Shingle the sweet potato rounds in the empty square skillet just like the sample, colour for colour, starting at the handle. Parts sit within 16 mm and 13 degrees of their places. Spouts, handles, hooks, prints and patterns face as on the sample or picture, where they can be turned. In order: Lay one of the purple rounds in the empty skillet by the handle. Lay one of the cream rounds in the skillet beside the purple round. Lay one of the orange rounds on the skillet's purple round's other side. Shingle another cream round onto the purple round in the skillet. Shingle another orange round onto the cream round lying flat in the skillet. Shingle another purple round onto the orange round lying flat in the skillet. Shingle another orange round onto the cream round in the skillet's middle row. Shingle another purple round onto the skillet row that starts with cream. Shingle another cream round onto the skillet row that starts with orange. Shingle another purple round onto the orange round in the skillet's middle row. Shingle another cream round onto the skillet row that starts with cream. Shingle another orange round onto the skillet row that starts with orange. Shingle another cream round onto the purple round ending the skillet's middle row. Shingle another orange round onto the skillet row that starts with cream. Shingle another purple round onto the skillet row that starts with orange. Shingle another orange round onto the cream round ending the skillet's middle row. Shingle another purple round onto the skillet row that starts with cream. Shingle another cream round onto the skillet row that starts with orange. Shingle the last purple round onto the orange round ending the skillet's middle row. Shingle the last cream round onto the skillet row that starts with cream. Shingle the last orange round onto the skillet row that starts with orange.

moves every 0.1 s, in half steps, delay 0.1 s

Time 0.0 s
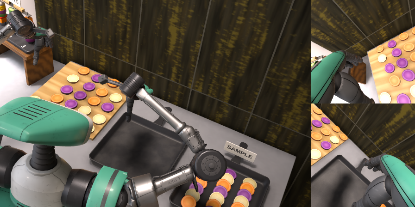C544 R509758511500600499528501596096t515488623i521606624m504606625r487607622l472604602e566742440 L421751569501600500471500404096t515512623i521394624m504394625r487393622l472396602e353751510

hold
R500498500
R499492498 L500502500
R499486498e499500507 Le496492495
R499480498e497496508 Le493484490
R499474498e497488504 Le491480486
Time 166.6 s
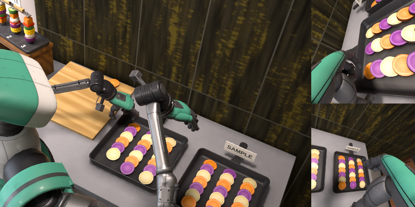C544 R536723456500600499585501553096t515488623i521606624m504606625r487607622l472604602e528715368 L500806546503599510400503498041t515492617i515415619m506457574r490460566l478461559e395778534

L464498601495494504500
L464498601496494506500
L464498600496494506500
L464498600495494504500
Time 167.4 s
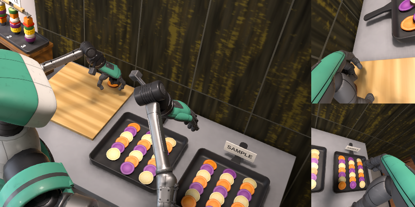C544 R536723456500600499585501553096t515488623i521606624m504606625r487607622l472604602e528715368 L484806590495600502401495490041t515492617i515415619m506457574r490460566l478461560e393767542

L468506586495494504500
L476514565497494504500
L483520544499496503500
L493516521
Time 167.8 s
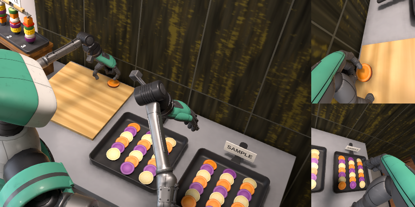C544 R536723456500600499585501553096t515488623i521606624m504606625r487607622l472604602e527715368 L478808606492600498401492486041t515492617i515415619m506457574r490460566l478461560e400763545

hold
hold
hold
L502516499
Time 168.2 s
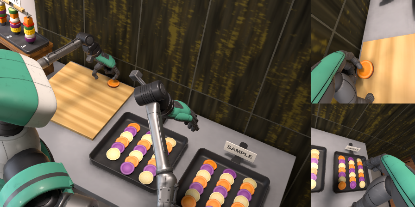C544 R536723456500600499585501553096t515488623i521606624m504606625r487607622l472604602e527715368 L477809607492600499401491486041t515492617i515415619m506457574r490460566l478461560e402762546

L504532498
L504530498
L501516497
L496510487
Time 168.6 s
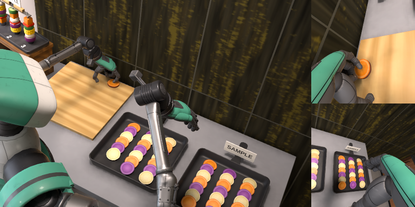C544 R536723456500600499585501553096t515488623i521606624m504606625r487607622l472604602e527715368 L478814607492600499401492486041t515492617i515416618m506457574r490460566l478461560e403763545

L491508476i500498500
L488508470499500503500
L491506471
L493498481
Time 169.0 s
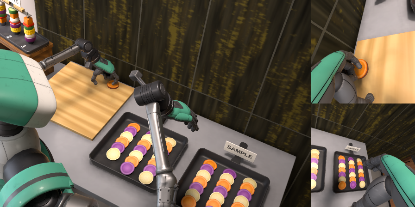C544 R536723456500600499585501553096t515488623i521606624m504606625r487607622l472604602e527715368 L476814603492600499401492485042t515492617i515414618m506457574r490460566l478461560e398765544

L498490492
L515482504501500497500i500500501
L534480510500500491500
L545490514501500488500i500501500
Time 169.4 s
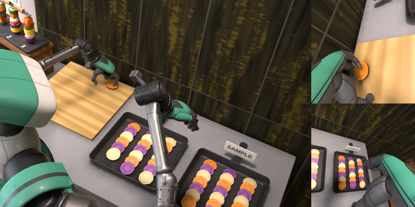C544 R536723456500600499585501553096t515488623i521606624m504606625r487607622l472604602e527715368 L478812602494600499401494485042t515492617i515414619m506457574r490460566l478461560e397765544

L545498514502500490500
L528500509501500493500
L511500504
hold
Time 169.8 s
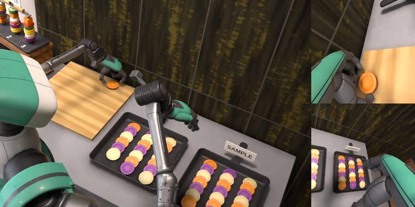C544 R536723456500600499585501553096t515488623i521606624m504606625r487607622l472604602e527715368 L486811604500600499401500485041t515492617i515415618m506457574r490460566l478461560e404765544

hold
hold
hold
L502506504
L501516506
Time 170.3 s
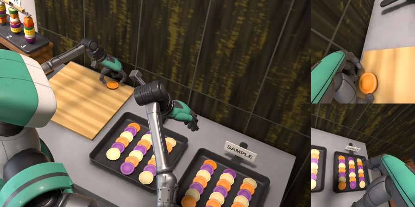C544 R536723456500600499585501553096t515488623i521606624m504606625r487607622l472604602e527715368 L486811604500600500401500485041t515492617i515415618m506457574r490460566l478461560e404765544

L501524506
L501526502t500498497i500502496
L500524500t501492489i501508489
L500522500t501491493i501507495
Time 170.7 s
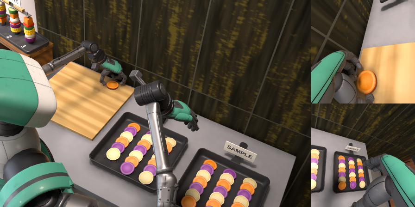C544 R536723456500600499585501553096t515488623i521606624m504606625r487607622l472604602e527715368 L486816605500600500401500485040t515491617i515416617m506457574r490460566l478461560e406766543

L500516500t500497499i500503500m500500499r500500499l501499499
L500512500t499496503i500504503m500500497r500500497l501500497
Lt499494502i500506501l501500497
L497510499t500494501m500500497r500500497l501500497
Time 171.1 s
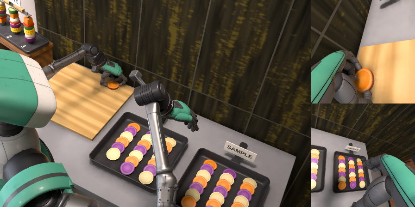C544 R536723455500600499585501553096t515488623i521606624m504606625r487607622l472604602e527715368 L487818605501600500401501485032t516486611i516421613m506457573r490460565l479461558e407766543

L497498499t500493499i501506498m500500497r500500497l501499497
L499484498t501494499m500500497r500500497
L499468489
L499464480m500500497r500499497l500500498
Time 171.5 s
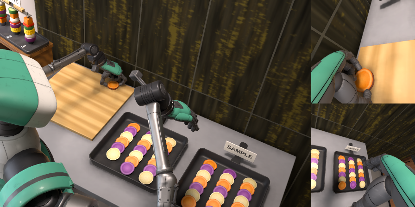C544 R536723456500600499585501553096t515488623i521606624m504606625r487607622l472604602e528715368 L486818605500600500401500485031t515484612i515422613m506457570r490460562l479460555e406766543

L500476482
hold
Lt500495498i500505498m500500497r500499498l500499498
hold
